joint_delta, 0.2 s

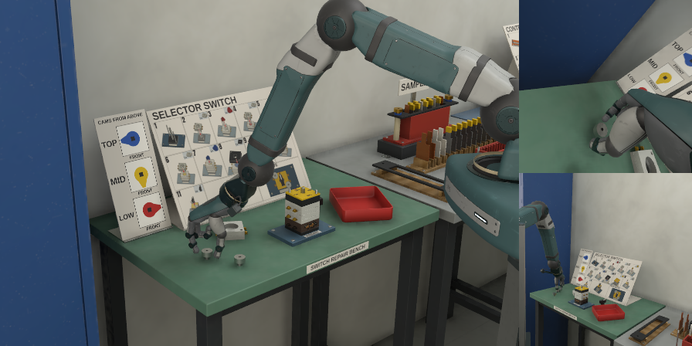R joints 35 62 95 -14 0, 567 -331 21, 0 0 -100, 82 -57 0, 23, tips 15 21 124, 15 73 125, 6 44 69. Torso joints 778. Base. Camera 698 1120 757, -16 -92 -36, -99 17 0

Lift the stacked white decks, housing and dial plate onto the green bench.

R500500500500500499t500500500i500500500m500499505 B500500500
